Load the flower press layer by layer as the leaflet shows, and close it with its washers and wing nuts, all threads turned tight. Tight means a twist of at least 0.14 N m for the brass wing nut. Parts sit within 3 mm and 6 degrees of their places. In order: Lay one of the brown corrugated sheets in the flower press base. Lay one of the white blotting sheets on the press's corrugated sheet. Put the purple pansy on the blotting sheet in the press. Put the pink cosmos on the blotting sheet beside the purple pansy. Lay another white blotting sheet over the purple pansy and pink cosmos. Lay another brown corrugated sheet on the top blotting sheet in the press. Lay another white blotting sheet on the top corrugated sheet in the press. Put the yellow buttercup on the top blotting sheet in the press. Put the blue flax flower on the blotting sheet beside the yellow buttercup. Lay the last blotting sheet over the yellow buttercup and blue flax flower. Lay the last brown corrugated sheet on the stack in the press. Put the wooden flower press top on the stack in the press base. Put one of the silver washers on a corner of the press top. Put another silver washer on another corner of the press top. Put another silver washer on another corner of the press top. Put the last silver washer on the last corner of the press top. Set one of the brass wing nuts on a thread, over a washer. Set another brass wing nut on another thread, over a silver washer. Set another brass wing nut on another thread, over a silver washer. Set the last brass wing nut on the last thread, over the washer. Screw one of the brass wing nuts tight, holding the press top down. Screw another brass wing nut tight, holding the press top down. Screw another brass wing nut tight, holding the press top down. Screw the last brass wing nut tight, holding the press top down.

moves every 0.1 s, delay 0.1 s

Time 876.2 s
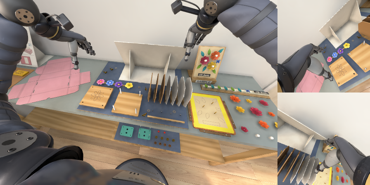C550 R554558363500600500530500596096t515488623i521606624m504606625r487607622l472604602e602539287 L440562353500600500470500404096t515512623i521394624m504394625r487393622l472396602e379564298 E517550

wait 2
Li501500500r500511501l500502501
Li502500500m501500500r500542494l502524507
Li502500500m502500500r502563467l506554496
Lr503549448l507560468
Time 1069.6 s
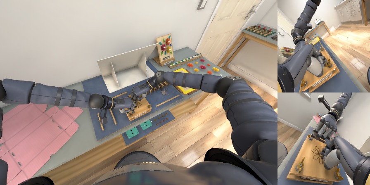C553 R495640339470594482410466472000t521544580i517548624m506544574r490540566l478539559e590577316 L490638320534594502410533471000t521456580i517452625m506457574r490460566l478461560e391554295 E492553

Ri499503501 L501501498
L502501492499501501500
Ri499502501 L497500485
L490500481
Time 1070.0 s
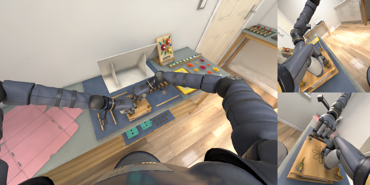C553 R495641339470594482410466472000t521544580i517548624m506544574r490540566l478539559e590577316 L491638318533594502410532472000t521456580i517452625m506457574r490460566l478461560e390555295 E492553

L482501488
L478501500i501503499
Ri499501500 L483501516i501505499
L493502526
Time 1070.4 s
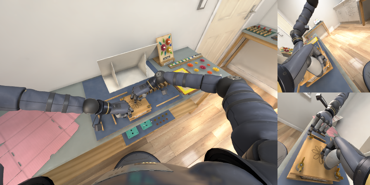C553 R495641339470594482410466472000t521544580i517547624m506544574r490540566l478539559e590577317 L485638313533594502410532472000t521456580i517449626m506457574r490460566l478461560e385554290 E492553

Ri499503501 L506501527i500504499
Ri499504501 L516501521
L521501506i499499500
Ri499503501 L519501491
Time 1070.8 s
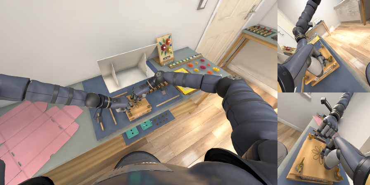C553 R495640339470594482410466472000t521544580i517547624m506544574r490540566l478539559e590577316 L486638321533594501409532472000t521456580i518458622m506457574r490460566l478461560e392549296 E492553

Ri498506502 L508501480i499494502
Ri499505502 L496501476
Ri499503501 L484501482i499496501
Ri499501500 L478501494i499497501
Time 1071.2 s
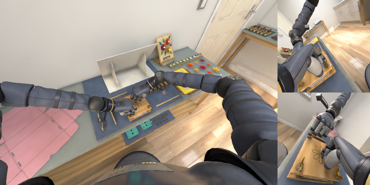C553 R495641339470594482410466472000t521544580i517548625m506544574r490540566l478539559e590577316 L489638313533595501409532472000t521456580i517449625m506457574r490460566l478461560e386557291 E492553

L480501511
L488501523i500503499
Ri499503501 L501501529i500503499
Ri499504501 L512502528i500503499
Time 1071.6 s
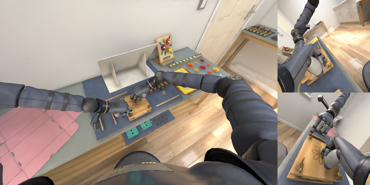C553 R495640339470594482410466472000t521544580i517547624m506544574r490540566l478539559e590577317 L483638316533594501409532472000t521456580i517449625m506457574r490460566l478461560e387551293 E492553

L519502513i500503499
R502516499i499503501 L521501497
Ri499505501 L513500483i500501500
Ri500499499 L501500476
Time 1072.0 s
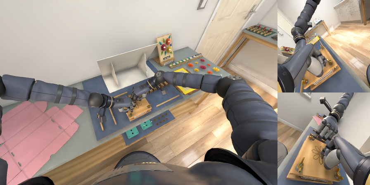C553 R494640338470594481410466472000t521544580i517548624m506544574r490540566l478539559e590577316 L490638320533595501409532472000t521456580i518456623m506457574r490460566l478461560e392552296 E492553

Ri500497499 L488501479
Ri500496499 L480502488i500500499
Ri501495499 L480502504
Ri501494498 L485501519
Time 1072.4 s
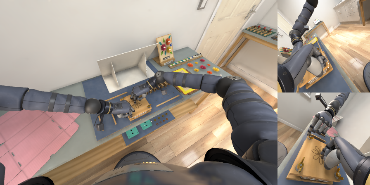C553 R494641339470594482410466472000t521544580i517547624m506544574r490540566l478539559e590577317 L485638312533594501410532472000t521456580i517453624m506457574r490460566l478461560e385554290 E492553

Ri501493497 L498501527
Ri501492497 L510501527
L519501516i499495501
L522500503i499494502
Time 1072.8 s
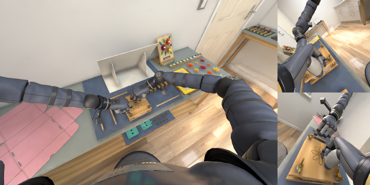C553 R494641338471594482410466472000t521544580i518544623m506544574r490540566l478539559e590577316 L486638321533594501409532472000t521457580i518456623m506457574r490460566l478461560e392550296 E492553

Ri501494497 L516501487i499494502
L506501477i499496501
L492501477i499496501
L482501484i499496501
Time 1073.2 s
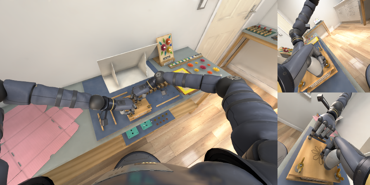C553 R494641338471594481410466472000t521543581i518544623m506544574r490540566l478539559e590577316 L491638316533595501409532472000t521456580i517452624m506457574r490460566l478461560e390556294 E492553

Ri501496498 L479502499
L482502514
Ri500497498 L493501525
Ri499500500 L504501528
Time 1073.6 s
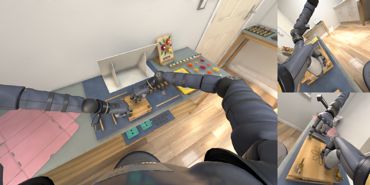C553 R494641339471594482410466472000t521543581i518544623m506544574r490540566l478539559e590577317 L484639315533594501410532472000t521456580i517450625m506457574r490460566l478461560e386553291 E492553

L515501520i499497501
Ri500501500 L521501507
L517501497
L510501492i499496501
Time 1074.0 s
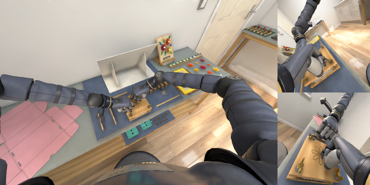C553 R494641338471594482410466472000t521544580i518546624m506544574r490540566l478539559e590577316 L489639321533595501409532472000t521456580i517452625m506457574r490460566l478461560e392552296 E492553

hold
hold
Ri500498499 L499501501
Ri500497499 Li500501500
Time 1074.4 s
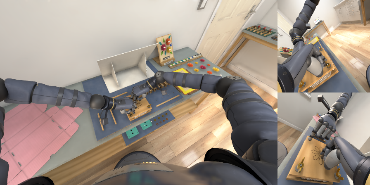C553 R494641338471594482410466472000t521544580i518546623m506544574r490540566l478539559e590577316 L491639319533594501409532472000t521456580i517449625m506457574r490460566l478461560e392554296 E492553

Ri500496499
Ri501494498 L499501504i500502499
Ri501494497 L498501508i500503499
Ri501494497 L494501508i500502499
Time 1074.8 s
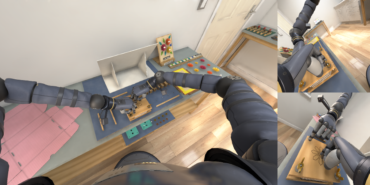C553 R494641338471594482410466472000t521544580i518544623m506544574r490540566l478539559e590577316 L491639319533594501410532472000t521456580i517449625m506457574r490460566l478461560e392554296 E492553

Ri501494497 L490501507i501506498
L491501503
Ri501493497 L495501501i500502500
L502501500
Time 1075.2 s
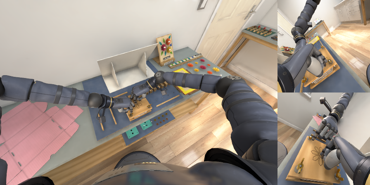C553 R494641338471594482410466472000t521544580i518543623m506544574r490540566l478539559e590577316 L488639321533594501410532472000t521456580i518454624m506457574r490460566l478461560e392551296 E492553

Ri501493497 L508501500i500498501
L509501498
L507501496
L504501496
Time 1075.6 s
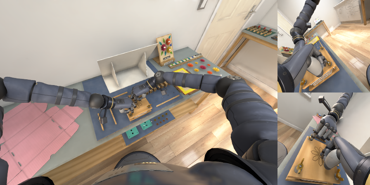C553 R494641338471594482410466472000t521544580i518542622m506544574r490540566l478539559e590577316 L490639320533595501409532472000t521456580i518454624m506457574r490460566l478461560e392553296 E492553

Ri501495498 Li499498501
Ri501496498
Ri501497498
hold
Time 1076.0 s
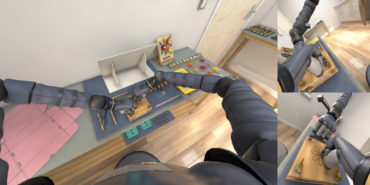C553 R494641338471594482410466472000t521543581i518543623m506544574r490540566l478539559e590577316 L491639319533594501409532472000t521456580i517453624m506457574r490460566l478461560e391554296 E492553

Ri500496498 L499501503
L498501504
L499501502
Ri501496498 L500501498
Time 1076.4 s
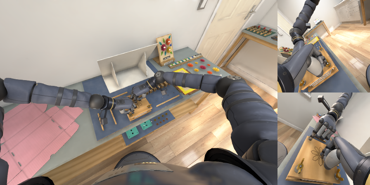C553 R494641338471594482410466472000t521544580i518543622m506544574r490540566l478539559e590577317 L490639319533594501409532472000t521456580i517453624m506457574r490460566l478461560e392554296 E492553

Ri501495498 L497501494
L494501491
L493501489
Ri500497498 L492501488
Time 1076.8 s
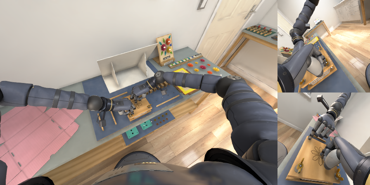C553 R494641338471594481410466472000t521544580i518543623m506544574r490540566l478539559e590577316 L489639317533594502410532472000t521456580i516446626m506457574r490460566l478461560e389555293 E492553

Ri500498498 L494501489i501508498
Ri500498499 Li502512497
Ri500498499 Li503516496
Ri500498499 Li503519495
Ri500496498 Li503520494
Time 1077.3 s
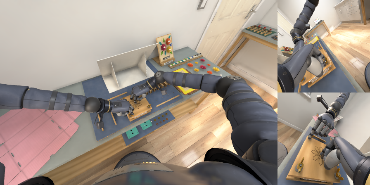C553 R494641338471594481410466472000t521544580i518544623m506544574r490540566l478539559e590577316 L487638315533595502410532471000t521456580i515439628m506457574r490460566l478461560e386555291 E492553

Ri500496498 Li504522494
Li504523493
Li504524492
hold
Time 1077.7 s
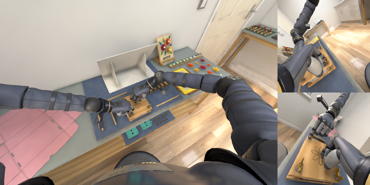C553 R494641338470594481410466472000t521544580i518545623m506544574r490540566l478539559e590577316 L487638315533595502410532471000t521456580i515442627m506457574r490460566l478461560e386555291 E492553

Ri501495498 Li504525491
L497502491i505526490
Ri501494497 Li505527490
Ri501493497 Li505528489
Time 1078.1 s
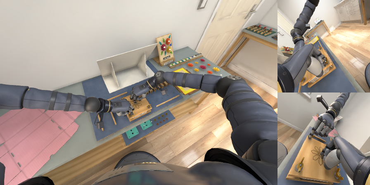C553 R494641338470594481410466472000t521544580i518545623m506544574r490540566l478539559e589577316 L487638315533594502410532471000t521456580i515442627m506457574r490460566l478461560e386555290 E492553

Ri501492497 Li505529488
Li506530488
Ri502491495 Li506531487
Li506532486
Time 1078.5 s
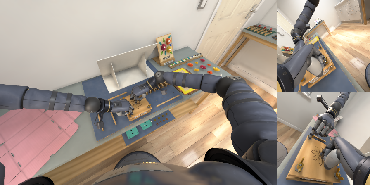C553 R494641338470594481410466472000t521544580i518544623m506544574r490540566l478539559e589577316 L487638315533594503410532471000t521456580i516444627m506457574r490460566l478461560e386556290 E492553

Ri502492496
Ri502490495 L500503493
Ri502490495 L506505501i505527486
Ri502490495 L509505506
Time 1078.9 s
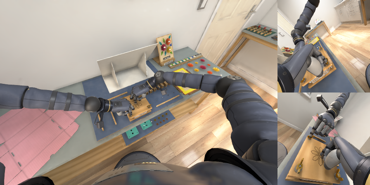C553 R494640338470594481410466472000t521544580i518542622m506544574r490540566l478539559e590577316 L488638316534594503410533472000t521456580i517452624m506457574r490460566l478461560e387555291 E492553

L507506508i505523487
L504505506i504520487
L501504504t500499500
Li503514490
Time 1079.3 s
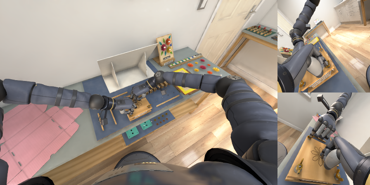C553 R494640339470594482410466472000t521544580i518542622m506544574r490540566l478539559e590577317 L491638319533594501410532472000t521457581i520465619m506457574r490460566l478461560e391554295 E492553

Li503511493
Li502509494
Ri502492496 L498504503i502508495
L498504505500500500500i501506497
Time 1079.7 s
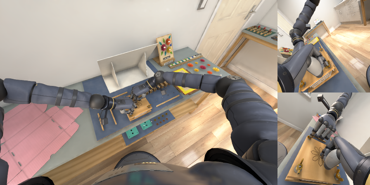C553 R494640338471594482410466472000t521544580i518542622m506544574r490540566l478539559e590577317 L491638319533594501410532472000t521457581i520466618m506457574r490460566l478461560e392554296 E492553

L499504504i501505498
L500505500i501504498
L499503494i501505498
Ri501493497 L494502490i501504498
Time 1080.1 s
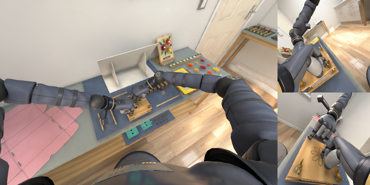C553 R494640338471594482410466472000t521544580i518541622m506544574r490540566l478539559e590577317 L491638318533594502410532472000t521458581i519460622m506457574r490460566l478461560e391555295 E492553

L491503488i501504498
Ri501494497 L490503486i501506498
Rt500501500i499495497 L492503486i501506498
Ri499494496 L494505489
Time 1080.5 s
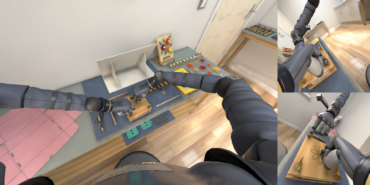C553 R494641338470594482410466472000t521543581i520543623m506544574r490540566l478539559e590577316 L487637315533594503410533472000t521456580i517451625m506457574r490460566l478461560e387555291 E492553

Ri499497498 Li502510497
Ri500496498 L501505493
hold
Li502513496
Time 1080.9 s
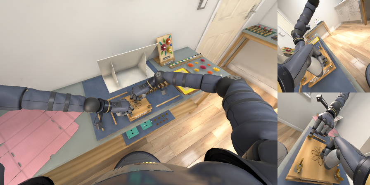C553 R494640338471594481410466472000t521544581i518542622m506544574r490540566l478539559e590577316 L487638315533594503410533472000t521456580i516448626m506457574r490460566l478461560e386556290 E492553

Li502513495
L503505496i503514495
L509505502i503515494
L512505507i503515494
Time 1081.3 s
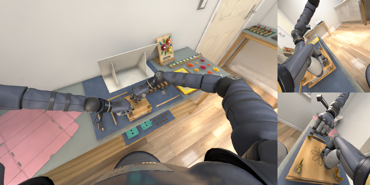C553 R494640338471594481410466472000t521544581i518541622m506544574r490540566l478539559e590577316 L488637316534594503410533472000t521456580i518452625m506457574r490460566l478461560e388555292 E492553

Ri500497499 L510506508i501513495
Ri500498499 L506506506
Li500505497
Ri499500499 Li498502499
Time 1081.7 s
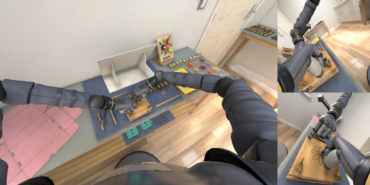C553 R494641339471594482410467472000t521543581i518543622m506544574r490540566l478539559e590577316 L490638319533594502410532472000t520458581i521462621m506457574r490460566l478461560e391554295 E492553

Ri499502500 Li499505497
Ri499503500 Li500502499
L500502503i499500500
Ri498503501 L499502505i500502499
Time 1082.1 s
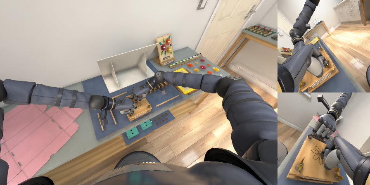C553 R494641339471594482410466472000t521543581i518543623m506544574r490540566l478539559e590577316 L491638319533594502410532472000t521457581i519460622m506457574r490460566l478461560e391555295 E492553

Ri498503501 L499502503i499501499
L500501499i499500500
Ri498503501 L499501494i498497501
L494501490i497496501
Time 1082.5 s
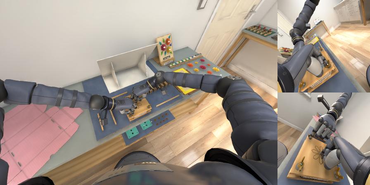C553 R495641338471594482410466472000t521543581i518545623m506544574r490540566l478539559e590577316 L491639318533594502410532472000t521456581i518457623m506457574r490460566l478461560e391555295 E492553

Ri499501500 L491501490i498500500
Ri499501500 L489501488i498501499
L491501488i499504499
Li499507498
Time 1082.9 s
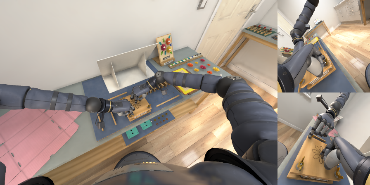C553 R494641338470594481410466472000t521543581i518545624m506544574r490540566l478539559e590577316 L487638315533594503410532472000t521456580i515441627m506457574r490460566l478461560e386556290 E492553

Ri498502500 L497502492i500511497
Ri498505501 Li500514496
Li501516496
Li502518495
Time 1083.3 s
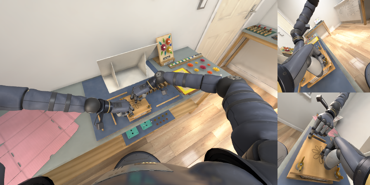C553 R494641338470594481410466472000t521543581i518546624m506544574r490540566l478539559e590577316 L487638315533594503410532471000t521456580i515439628m506457574r490460566l478461560e386556290 E492553

Ri498503501 Li502519495
Ri498503501 L501501496i503520494
L506501503i503522493
Ri498503501 L508502507i503521493
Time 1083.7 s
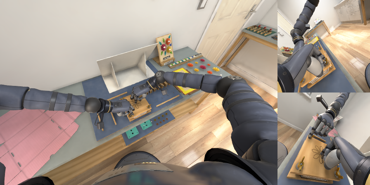C553 R495641338470594481410466472000t521544581i517547624m506544574r490540566l478539559e590577316 L488638315533594502410532471000t521456580i516444627m506457574r490460566l478461560e386556291 E492553

L505502509i504519492
Ri498503501 L500496508i503514494
L498485506i503512494
Ri498504501 L492482513
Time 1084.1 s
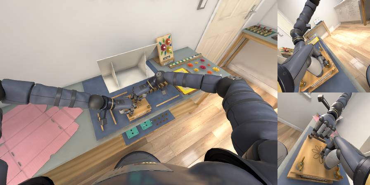C553 R495641339470594482410466472000t521544581i517547624m506544574r490540566l478539559e590577316 L490637319533594502410532472000t521456580i519461621m506457574r490460566l478461560e390554295 E492553

L482486530i499498501e516456510
L473492546i499494503e524456513
L467496556i499493503e520473510
Ri497506502 L466502554i499494502e510495506
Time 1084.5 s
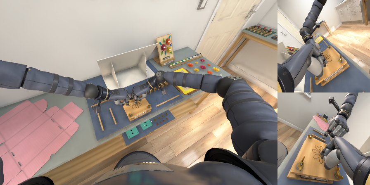C553 R495641339471594482410466472000t521544581i517546624m506544574r490540566l478539559e590577316 L482631332533594502410532472000t521457580i518457623m506457574r490460566l478461560e396538298 E492553

L470507546i500498501e503511504
L479513532e500519503
L490518516i500498501e497523501
L498517506i499498501e497519500
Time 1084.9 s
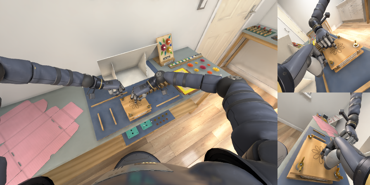C553 R495640339471594482410466472000t521544581i517546624m506544574r490540566l478539559e590577316 L471634348533594501409532472000t521456580i518454624m506457574r490460566l478461560e399541301 E492553

Ri497506502 L499509502
hold
L499501502
hold
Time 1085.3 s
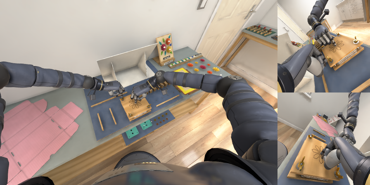C553 R495640339471594482410466472000t521544581i517547624m506544574r490540566l478539559e590577316 L471637349533594502410532472000t521456580i517452624m506457574r490460566l478461560e398545300 E492553

Ri497506502 L502502503
L507503504
L512503500e500505500
Ri497507502 L514502491e495506497
L508501483
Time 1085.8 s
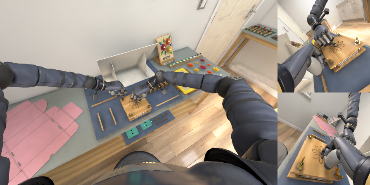C553 R495640339471594482410466472000t521544581i517547624m506544574r490540566l478539559e590577316 L474638349533594502410532472000t521456580i517452624m506457574r490460566l478461560e399547301 E492553

Ri497506502 L497501477499500499500i500501500
L486501482
L478502494i500503499e483501487
L479502509e491503493
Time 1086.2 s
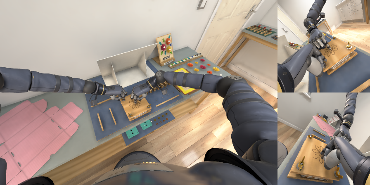C553 R495640339470594482410466472000t521544581i517548624m506544574r490540566l478539559e590577316 L473637340533594501410533472000t521456580i517451625m506457574r490460566l478461560e391547296 E492553

Re497506499 L486502522e501506501
L499502527i500502499e509507508
L511502526i500501500
L519502514i500499500
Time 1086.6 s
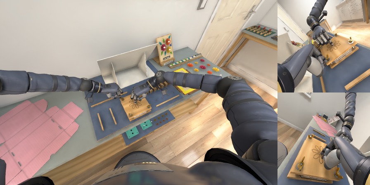C553 R495641339471594482410466472000t521544581i517547624m506544574r490540566l478539559e590577316 L469638346534594501410533472000t521456580i518455624m506457574r490460566l478461560e392550297 E492553

L521501498i500499500
L514501484i499495502
L503501476i499494503
Ri498506501 L490502478i499495502
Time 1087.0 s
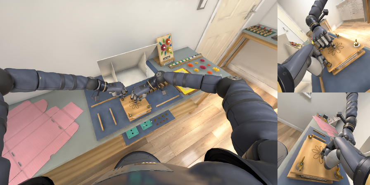C553 R495641338470594481410466472000t521544581i517547624m506544574r490540566l478539559e590577316 L476638346533594501410532472000t521456580i518456623m506457574r490460566l478461560e395550299 E492553

L480502487
Ri497508502 L478502502i500501500
Ri498504502 L483502517i501503499
Ri498504501 L493501526
